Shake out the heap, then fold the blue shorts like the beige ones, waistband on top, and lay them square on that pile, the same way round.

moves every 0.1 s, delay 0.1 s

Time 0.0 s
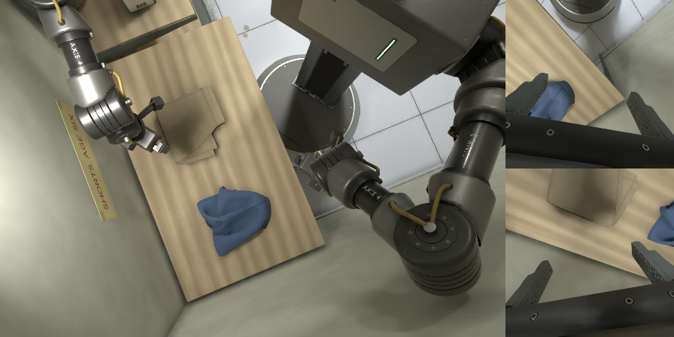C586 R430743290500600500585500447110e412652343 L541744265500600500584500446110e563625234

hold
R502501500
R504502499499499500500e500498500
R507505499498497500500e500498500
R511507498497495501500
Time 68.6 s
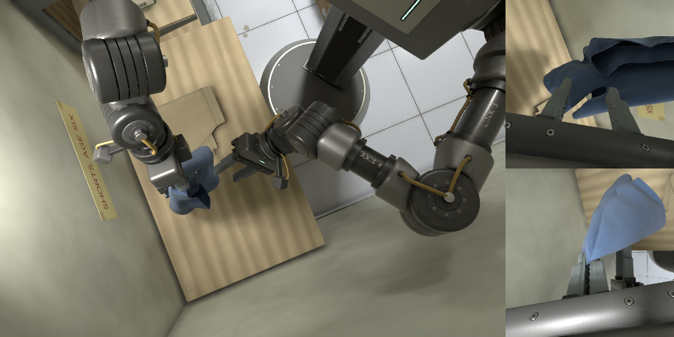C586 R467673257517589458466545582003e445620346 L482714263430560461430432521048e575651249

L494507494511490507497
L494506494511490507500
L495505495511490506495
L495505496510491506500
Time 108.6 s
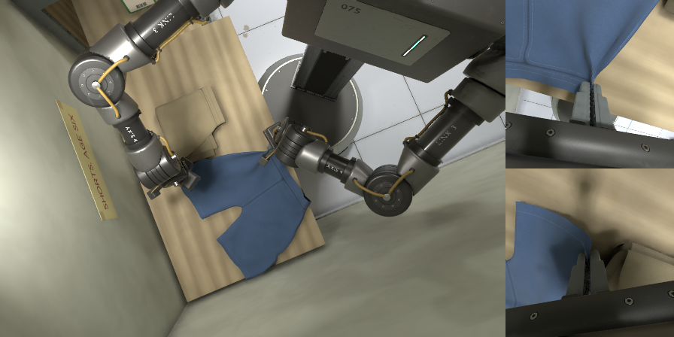C586 R449782267504600497417505555004e424673310 L514788289478597496450492586004e576703255

R500476501501503501500 L497484506504500501500
R501476502501503500500 L498484507504499501500
R501474502500503500500 L498483507504499502500
R500472503501503501500 L497482508505500502500
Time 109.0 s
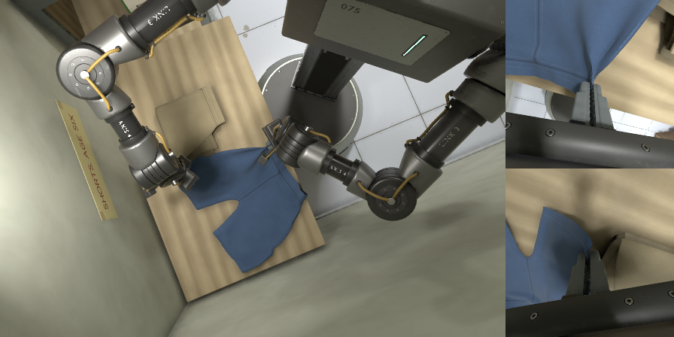C586 R450772267503600497419504559004e422667312 L512780292476597502449486585004e576701253

R500472503501503501500 L497483509504500502500
R500473502501503501500 L496483509504499502500
R501473503501503501500e497480502 L496483509505499502500
R501474503501503500500 L496483509504500501500
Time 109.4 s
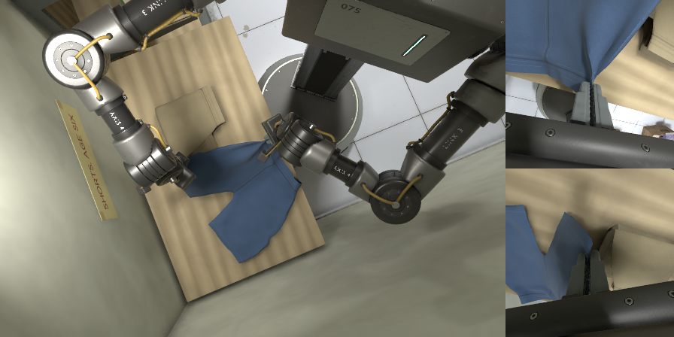C586 R450760268502600498422502562004e420659314 L511773295473596508449479583004e576698252

R500475503501503500500 L497484509504500501500
R500476502 L497485509504500502500
R500478502500502501500 L497487507503499502500
R500480502501503501500 L497488507503500501500e496491498
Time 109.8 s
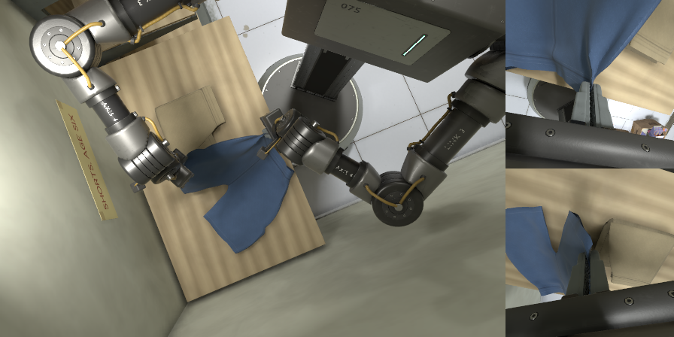C586 R449749269501600499424502565004e419653316 L509766299470595513449473582004e576696251

R501482502 L498489507503500501500e496488497
R500485502 L498490505502500501500e496488497
R500488502500501500500 L499492504502500501500e498490497
R500492501 L499495503
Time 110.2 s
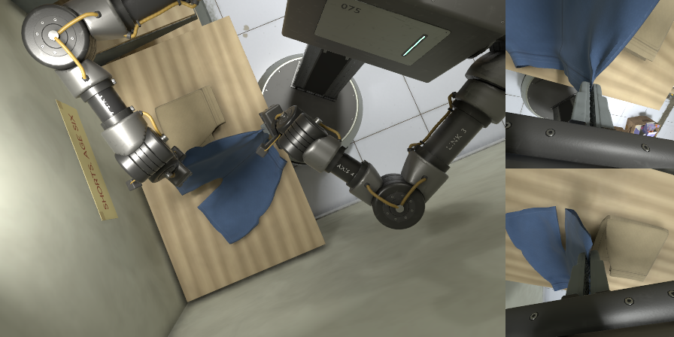C586 R450743270501600499426501567004e419649318 L508762301469594516450470581004e574691249

R500495500500501501500 L500497502501500500500
hold
hold
R500499500
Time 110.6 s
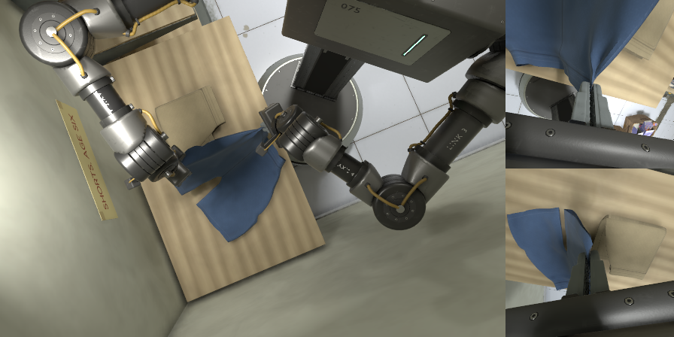C586 R450742270500600500426500567004e419648317 L508761302469594517449469581004e574691249

hold
hold
hold
hold
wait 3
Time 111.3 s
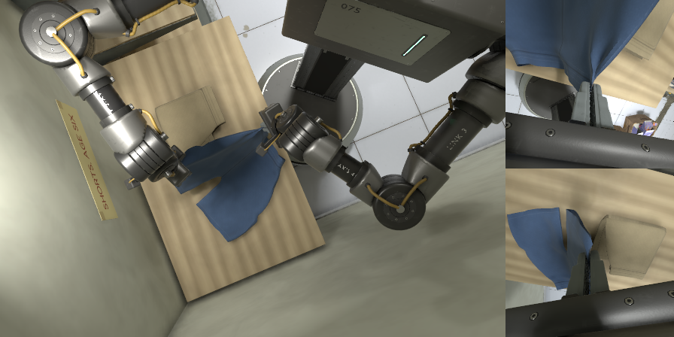C586 R449741270500600500426500567004e419648318 L508761302469594517449469581004e574691249

R500502499500501500500 L499502500
R500505498501502500500 L498504500500499500500
R500509496501503501500 L497508500501499500500
R499512494501504501500 L495512500501499500500
R499515492501505501500 L494515500501498500500
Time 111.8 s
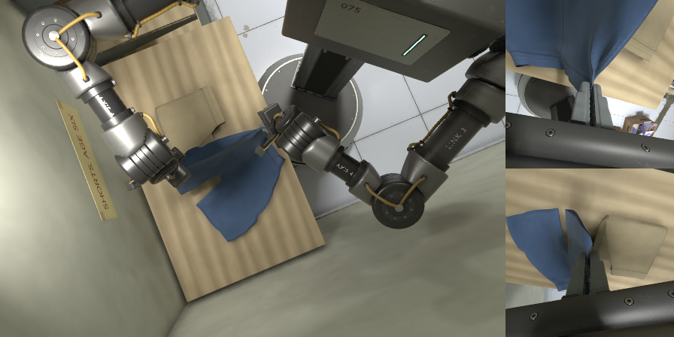C586 R449744269500600501428499570004e420650315 L507764302469594517449469580004e574693251

R499517491501505501500 L494515500502498500500
R500518491501505502500 L494516500502498500500
R501518490501506502500 L495516500502498500500
R502517490501506501500 L496514500501498500500
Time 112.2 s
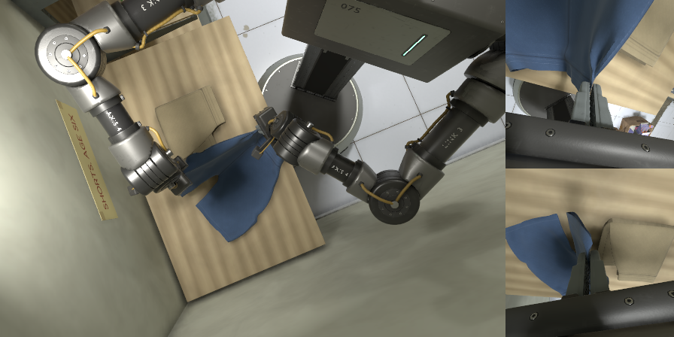C586 R449752265498600503434497575004e424655309 L504771302469593518446467577003e574698253

R503516490500506501500 L498511500501498500500
R505514488500506502500 L500510500501498499500
R506512488499505502500 L502508498500499498500
R509511486499505502500e513506484 L504507496499499498500
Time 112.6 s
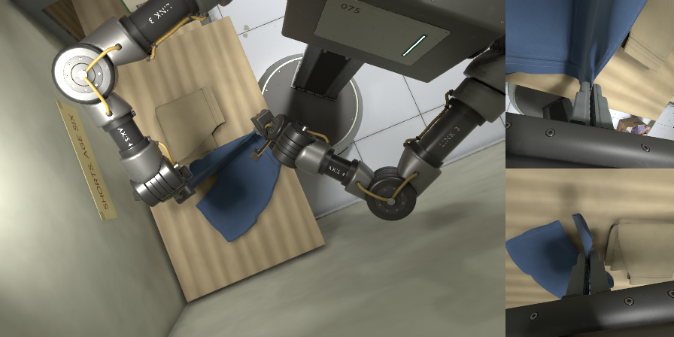C586 R451759260497600504441495581004e428660304 L503776301469593519444466575003e574701254

R511511484499505502500 L505506494499499497500
R513511482498505502500 L506505492499499497500
R514511482498505502500 L507505491499499497500
R514511481499505502500 L508505490499499497500
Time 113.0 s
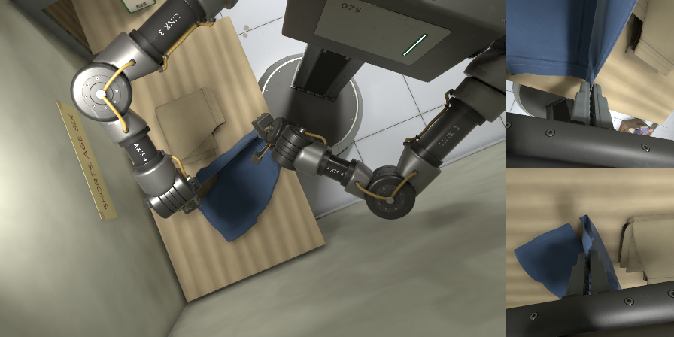C586 R456764254494600502447495585004e435664296 L505779298473595517441470575003e575700254

R515510481499505502500 L507505490499499497500
R515511481499505502500 L508505489499499497500
R515511482498505502500 L508506490499499497500
R514512484498505502500 L507506491499499498500
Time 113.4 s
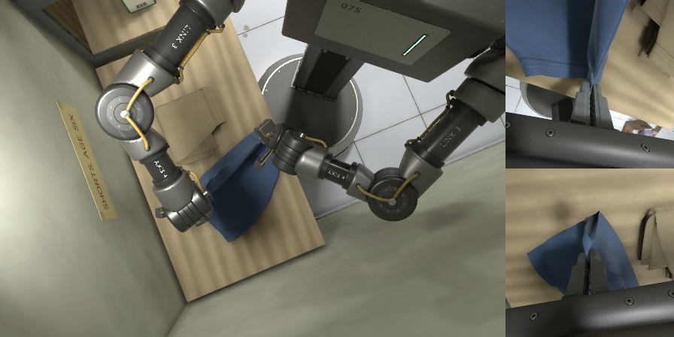C586 R462769245492600502454495589004e444668289 L509781294477596515439473575003e576700253

R512513485498504502500 L507507491499499498500
R511515486498504501500 L507508492499499497500
R511517486498504501500 L507509493500499497500
R511519486498504501500 L506511493500499497500
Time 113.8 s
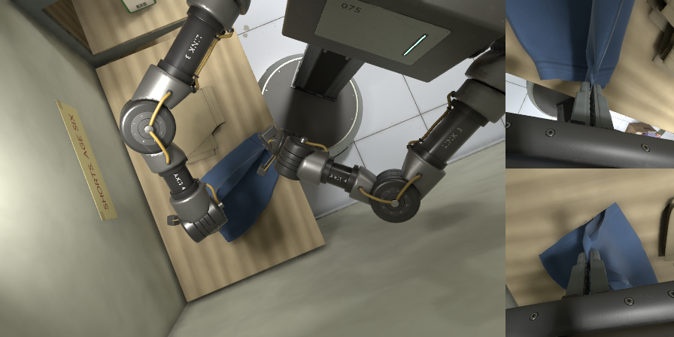C586 R467775239490599500460496592004e452674285 L512784290480597514437477574003e577701253

R511522486498504501500 L507513492500499497500
R511523486498504501500 L507513492500500497500
R511523486498504501500 L508513492499500497500
R511522487497504502500 L507513493499499498500
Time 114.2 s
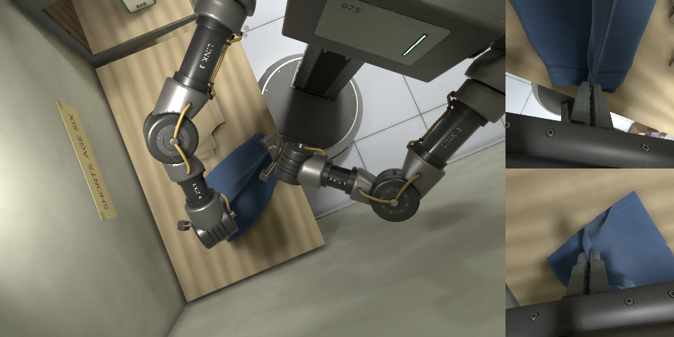C586 R472785233489599498466498594004e463683281 L514790286484598513435480573003e578703253

R510521488497503502500 L506512494500499498500
R508519490498503501500 L506511494500500498500
R506516492 L505509496500500498500
R505511494499502501500 L504507497
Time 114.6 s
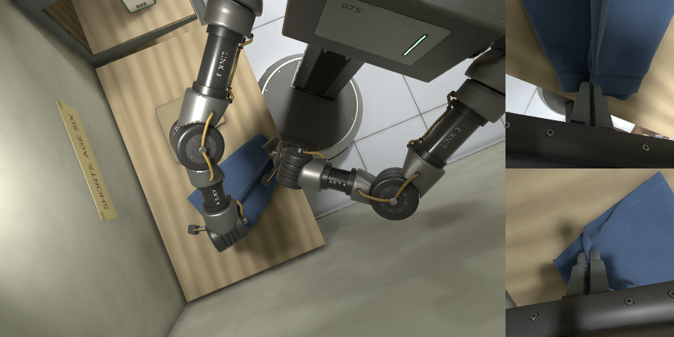C586 R476793228487599497470499596004e474691279 L517795284487598513434482573004e579704254

R503506496498501501500 L502504498
R501503498
R500501499
hold
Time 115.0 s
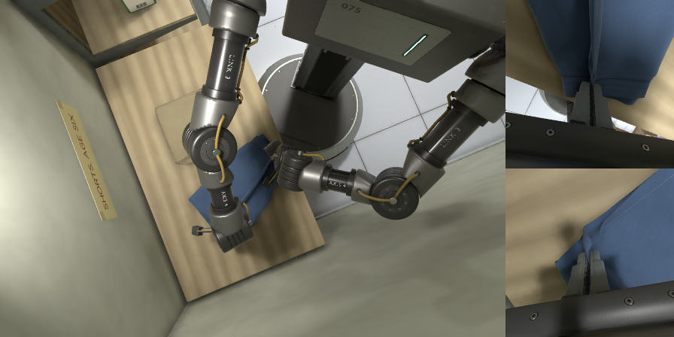C586 R477796227487599495471501596004e477692279 L518797283488598513434482573004e579705254

hold
R501500498500500499500 L502500499
R503500497 L503500498500500501500
R505501495501500498500 L504500497500499503500
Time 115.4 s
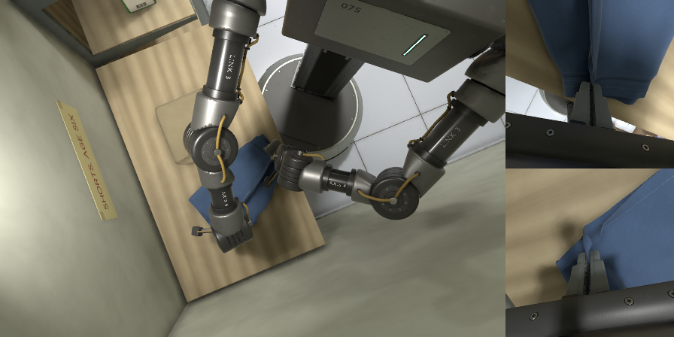C586 R478796226488599496471501596004e478693279 L518797282487598513434482573004e580705253

R506501493501500498500 L505500496500499504500
R507502492501500497500e523507497 L505501495501499505500
R507502492500500497500 L506501495501499504500
R506501494500500498500 L505501495500500503500
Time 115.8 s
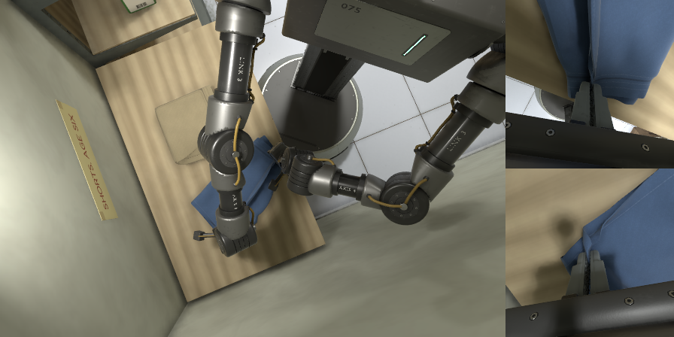C586 R481797223492600497471500596004e487695278 L521797280481597513434477572004e587706250

R504500495501500499506 L503500497500500503507
R503500496500500499500 L502500498
R503499497499500500516 L502500499500500500517
L501500499500500500500
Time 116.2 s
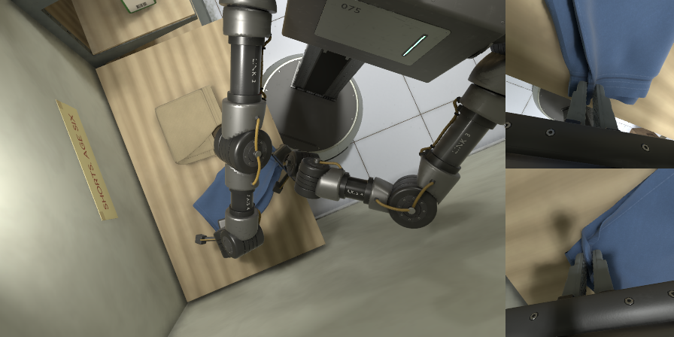C586 R482797221493600497471501596020e494698279 L522797279478597513435476572020e589707249

Re498498499 L500500499
R502501498499500499500 L502499498499500499500
R504500496497500499505 L505499496498500498504
R507501496495500498500 L507499494497500497500
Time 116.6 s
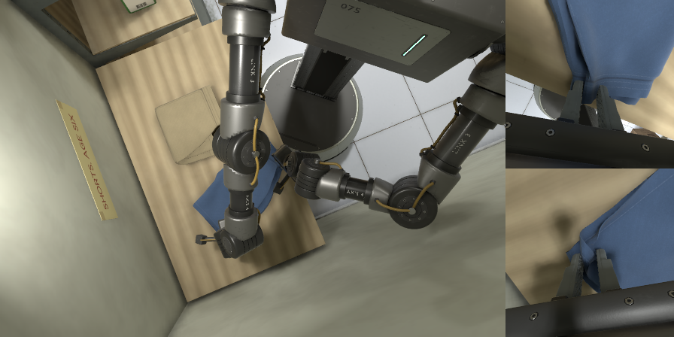C586 R483797221494600495471503596025e492697278 L523797278480597512434478572024e590706249

R507498493493500497500 L508499491496500496503
R508495490491500496500 L507498491495500496500
R507495490491500497505 L507497492494500495500
R506496492492500497500 L507496494495500495500
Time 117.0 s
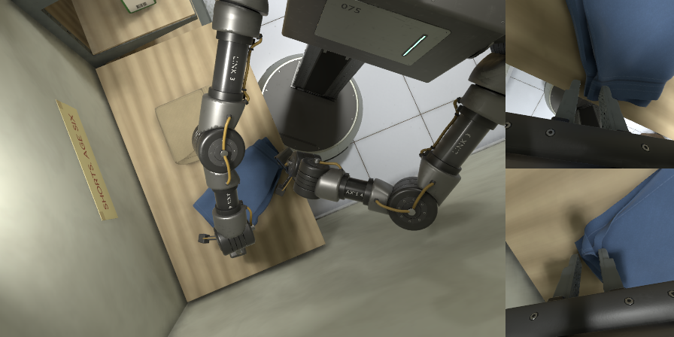C586 R486796217498599484472515595030e478694280 L526796275486599505433487573027e588704248

R505495495494500497500e479501507 L506495495495500495505
R502491497497500497500 L504493496496500496500
R497488499499500498505 L501489498496500496500
R493481498500500498500 L501484499496500496500
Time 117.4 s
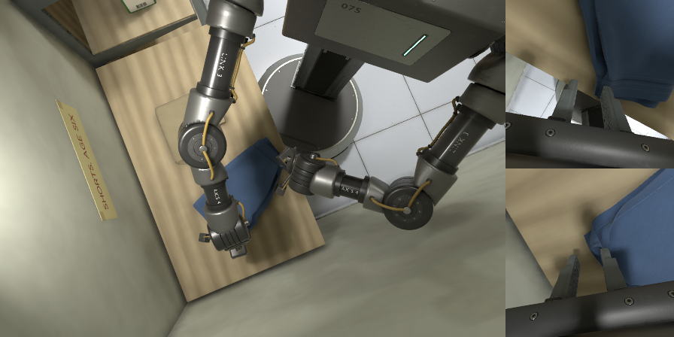C586 R487792215502598478473521594035e470693281 L528793273492600498433496574032e584701249

R492476499 L501480500497500496505
R490472499501499499500 L501477499497500496500e485477497
R491473500501499498505 L501476499497500496500e481470497
R492475501 L501478499497500496500e482469498
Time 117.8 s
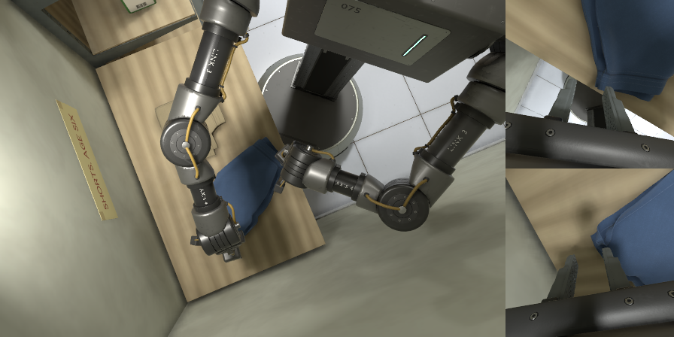C586 R483781215504598479472521594040e463685282 L528783272497600493433503574037e577692248

R494479504500500498500 L500481499497500497500e483471500
R495483508500501499500 L499484497497501497500e485473501
R494486514500504500500 L498487493498502498503e489475500
R493488521500506500500 L496489488498503499500e492480500
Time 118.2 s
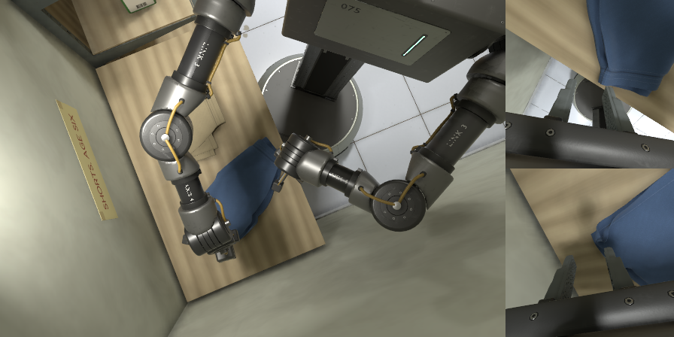C586 R480773218505598479475522594040e455680284 L528776271501599489434509574039e571680248

R491489529499507499500 L493489482497503499500e495486500
R490489536499508499500 L491490478497503498500e497490500
R489490541499509500500 L489491475497502499500e497490500
R488491543499510500500 L488491474498502499500e495488501
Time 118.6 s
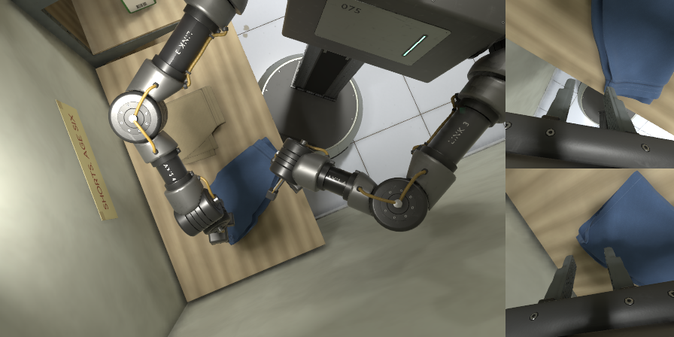C586 R476769233502597477486524596040e440679295 L524772262502599485437513577040e569675248

R488492545499511499500 L488490472497502499500
R489494545500511500500 L489490473497503499500
R491495542500511500500e479495523 L489490475497503500500
R493496538499511500500 L488489476498502501500
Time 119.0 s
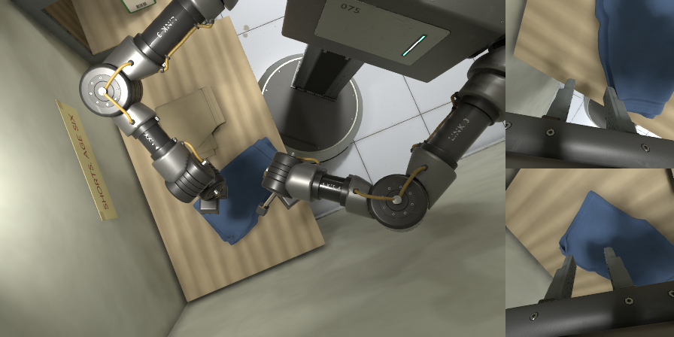C586 R471765252499597475503525597040e428678307 L519768250503598481440517578040e567670248

R496498535499512499500 L488488477499502503500e503495497
R501500533501512497500 L486487476499502504500e505496496
R505500531502512495503 L486486473500502505500
R510500532502513494500 L485485473500503505500
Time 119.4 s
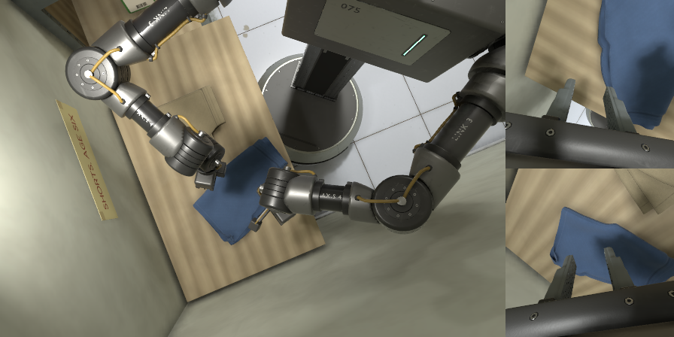C586 R471765266498597475521525595040e423678314 L513762239498598481442514580040e568667247

R515501534502515493505 L484485472499503505500
R519501535502516492500 L484485474499503504500
R521500535503517492500 L485485475499503504500
R522500533503516492500 L486486476499502504500
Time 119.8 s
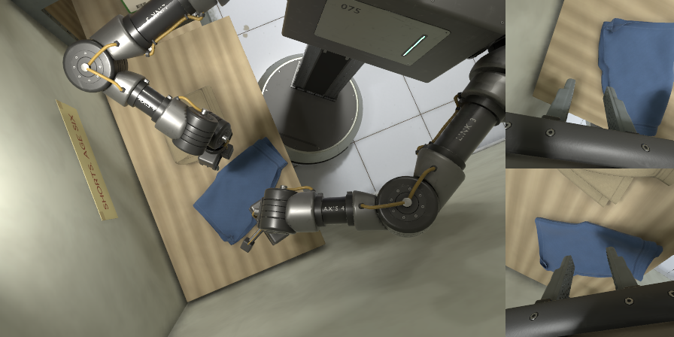C586 R478765282503597477546519587045e421681318 L506756228491598480445512583040e568663247

R522500530502515493503e503503497 L487487478500502504500
R520500526502513494500e504498493 L489489481500502504500
R517500521502511495500e504496491 L491491485
R513500516502508496500e504498493 L494494490499501502500
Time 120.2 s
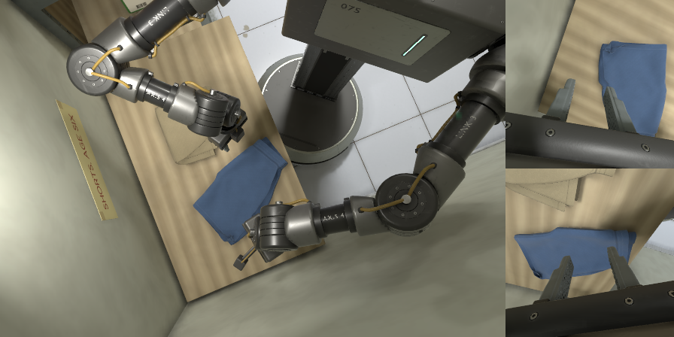C586 R487765293508597479563512576048e422681316 L501751219486597480446509584040e566662248

R509500511501505497500 L496496494
L498498497
R501500502
hold
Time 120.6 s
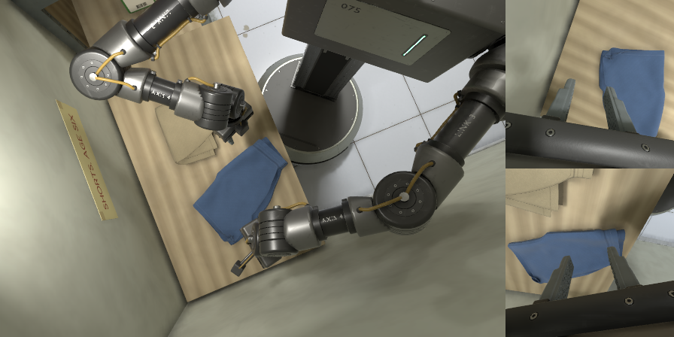C586 R489765296509597479567509574048e423681315 L500750218484597480447509584040e566661249

hold
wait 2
R499500497500500500496 L501496500
R498501494500499501490 L501490500
R496502489501497502500 L502482501
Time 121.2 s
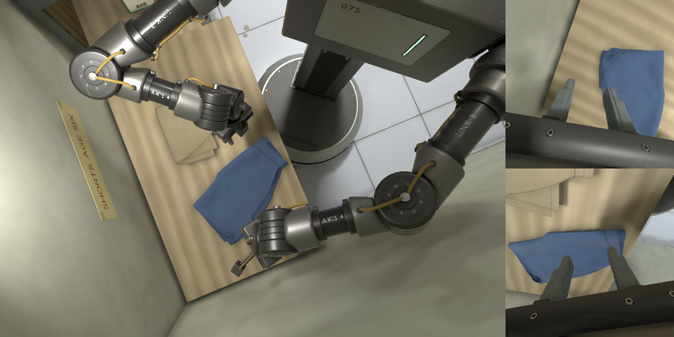C586 R488765295509597479567510574038e423681315 L500748218484597480447509584040e567660248

R494502485501496503495 L503476501
R492503480500495504500 L505469501500500499500
R491504476500494505494 L505463501
R490504473501493505500 L506458501500500498500
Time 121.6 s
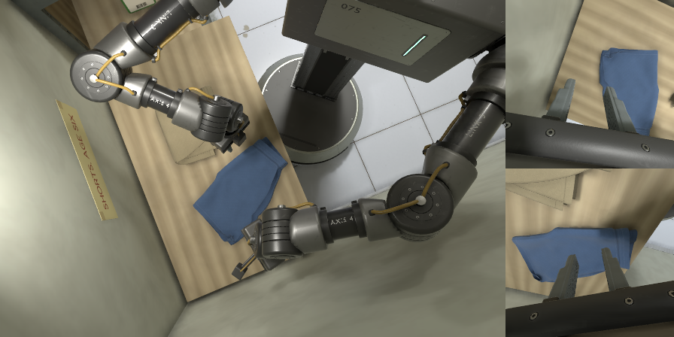C586 R485767287505598481560512579027e424681312 L502735218485597479447510584040e569651246

R490505471501492505494 L506456501
R490506470501492505500 L506454501499500499500
R490506470501492506494e511496485 L506453501499500499500e504465506
R492506470500492506500e512496483 L506454501500500498500e502463510
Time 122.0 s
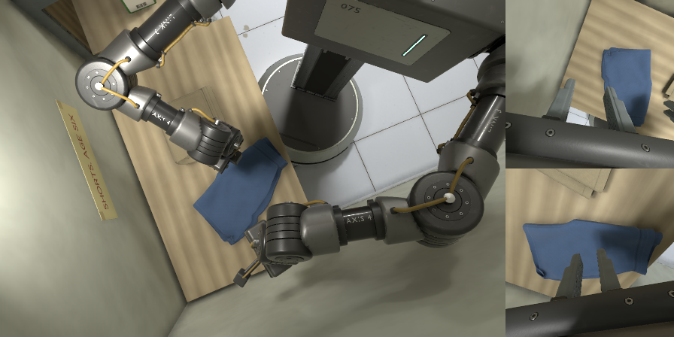C586 R481769274500599483549515586015e428679307 L504716218486597478447512584040e572637247

R493506469500493506495 L506454502500500498500e502462513
R495506471501493505500 L506457502e502466512
R497507473501493504500 L505460501500500499500e501469513
R500508474501494502500 L505468500500500499500e501475512
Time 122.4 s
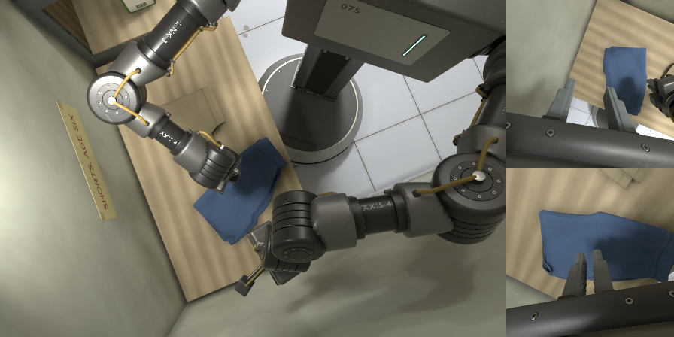C586 R478772261494599484538517591010e434679300 L507697219488597478447513584040e573622253

R502510473501494501500 L504473501499500499500e500480511
R503511471502493500500 L503480500e500487508
R505512470502492499503 L501487500e499492505
R505514469502492499500 L501495500
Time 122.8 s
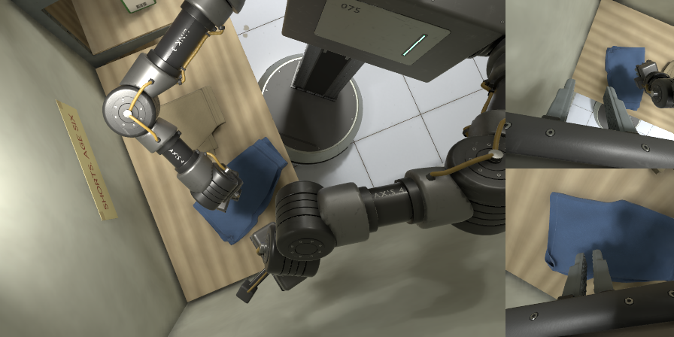C586 R480777249496599487528514595010e442681294 L508688219489597477447514584040e574616256

R506516468502493499497
R506516470502493500500
R506516472501494500500 L500500500
R505516475501495500500
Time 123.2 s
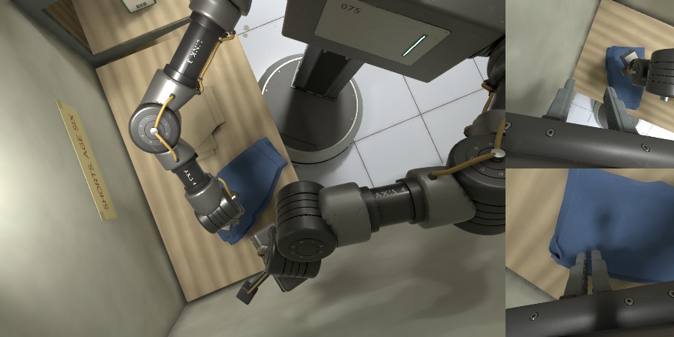C586 R482784235498599490519510598005e454685286 L508688219489597477447514584040e574615256

R505516479501495500500
R504515484
R503515489500498500500
R502516494
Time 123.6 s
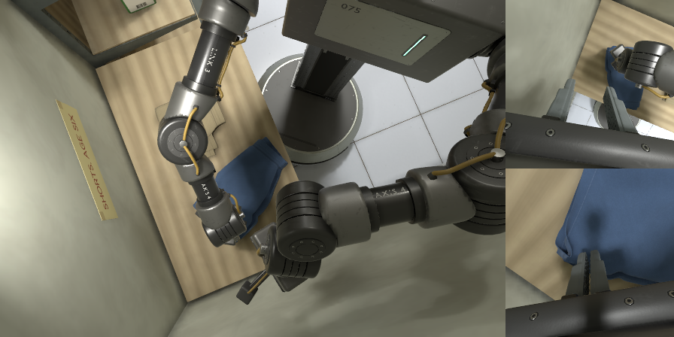C586 R484791228499600491513509599005e465689282 L508688219489597477447514584040e574615256

R501516498
R500517499
R500515499
R501512499
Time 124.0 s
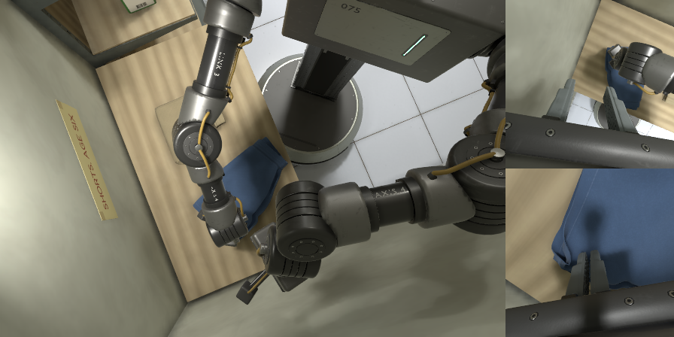C586 R484798227499600491513509599005e471694282 L508688219489597477447514584040e574615256

R500509500500500500507
R500504500
hold
hold
